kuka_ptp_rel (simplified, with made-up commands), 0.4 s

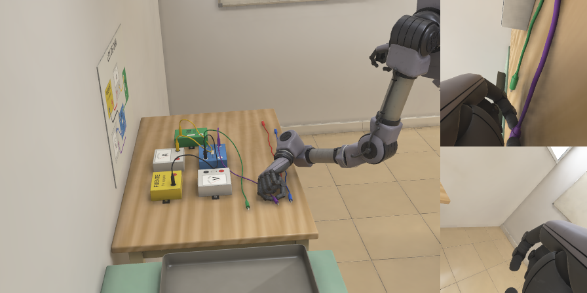R joints 0 14 131 0 -83 14, 468 -341 208, 21 -9 -97, 96 -15 22, 10, tips 16 28 109, 22 64 110, 5 43 74, -11 40 66, -27 37 60. L joints 7 5 67 -57 -99 64, 333 469 4, -62 39 -68, -30 -92 -25, 1, tips 15 -34 108, 22 -56 110, 5 -44 74, -11 -40 66, -27 -38 59. Torso joints 599. Base. Camera -687 1611 918, 67 -61 -42, -69 -72 -6

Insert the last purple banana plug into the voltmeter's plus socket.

R: PTP_REL {A1 0.11, A2 -0.33, A3 -0.06, A4 -0.17, A5 -0.02, A6 -0.20}
L: PTP_REL {A1 -0.94, A2 0.53, A3 4.85, A4 1.12, A5 -1.21, A6 -2.02}
L: GRIP(0.0)
L: SET_thumb({thumb_x 1.4, thumb_y -12.1, thumb_z -6.0})
L: SET_index({index_x -1.0, index_y 10.9, index_z -7.4})
L: SET_middle({middle_x 0.0, middle_y -0.1, middle_z -4.3})
L: SET_ring({ring_x 0.1, ring_y -0.1, ring_z -4.7})
L: SET_little({little_x -0.2, little_y 0.2, little_z -3.0})
